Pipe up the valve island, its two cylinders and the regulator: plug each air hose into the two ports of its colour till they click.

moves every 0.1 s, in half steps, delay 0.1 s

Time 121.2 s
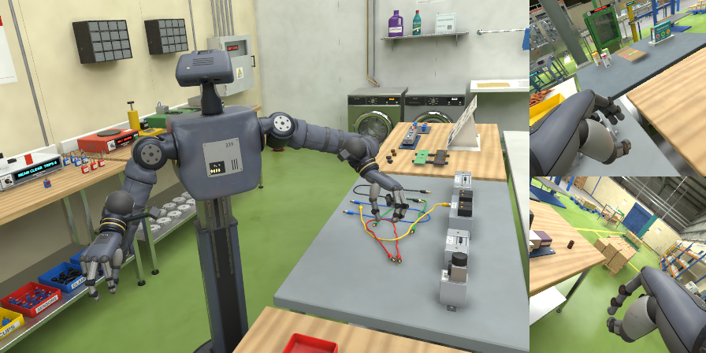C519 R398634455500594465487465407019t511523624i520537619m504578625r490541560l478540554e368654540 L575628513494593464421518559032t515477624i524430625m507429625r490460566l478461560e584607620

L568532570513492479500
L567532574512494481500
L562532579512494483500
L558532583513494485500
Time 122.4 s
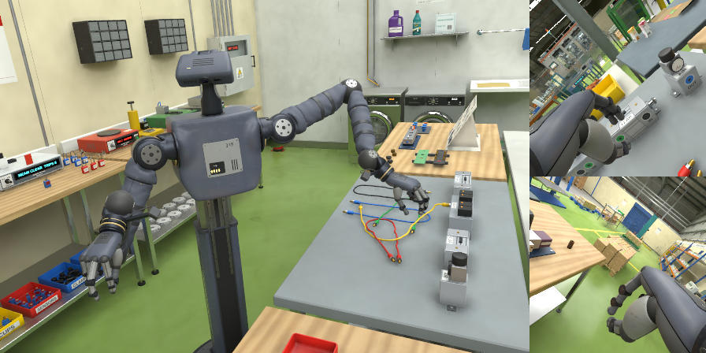C519 R398633455500594465487465407019t511523624i520537619m504578625r490541560l478540554e368654540 L611650569526596488421528554032t515477624i524430625m507429625r490460566l478461560e574559650

L509546598503494500500
L508548597501494501500
L510552592503494503500
L515558590504494502500
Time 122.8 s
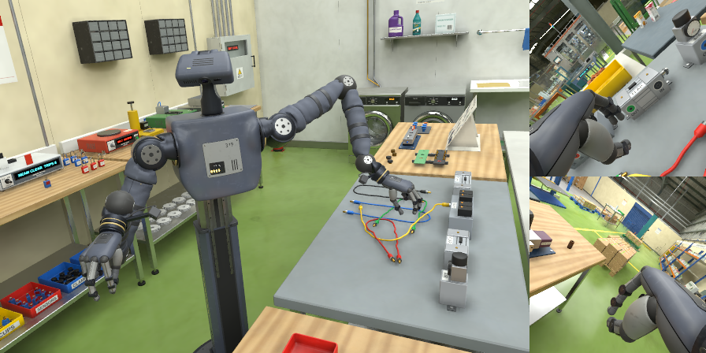C519 R398633455500594465487465407019t511523624i520537619m504578626r490541560l478540554e368654540 L613660590526596490418528551032t515477624i524430625m507429625r490460566l478461560e570557655

L525562583506494497500
L538564576509492492500
L539560559509492489500
L531550539509494489500
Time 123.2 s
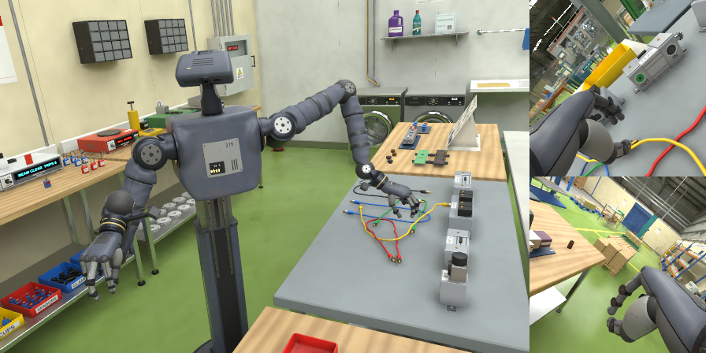C519 R398633455500594465487465407019t511523624i520537619m504578625r490541560l478540554e368654540 L619673608529596495416527547033t515477624i524430625m507429625r490460566l478461560e572563656

L519532520506496492500
L507514507
hold
hold
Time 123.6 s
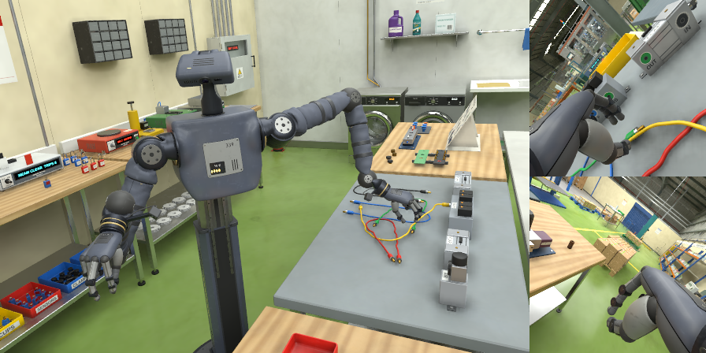C519 R398633455499594465487465407019t511523624i520537619m504578625r490541560l478540554e368654540 L624681614534594500417530546033t515477624i524430625m507429625r490460566l478461560e575569653

hold
L514508500502500514500t500498500i500501500
L527516500502500528500t500491498i500504499m499504499r500500499l501499499
L530520500499500537500t500496500i500504500m500503500r500501500l501500500
